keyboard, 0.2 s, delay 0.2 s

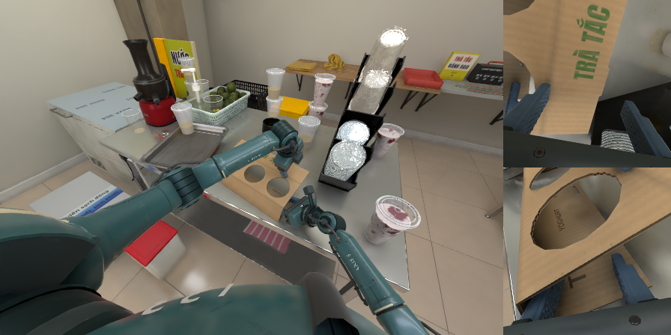R 113 558 420, -55 46 70, 79 0 62, 57. L 151 446 512, 30 87 38, 56 -49 67, 84. Base. Head 18 42. Camera 575, 0 67 74, 100 0 0

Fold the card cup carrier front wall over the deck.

L> a7 f4 s7 x34
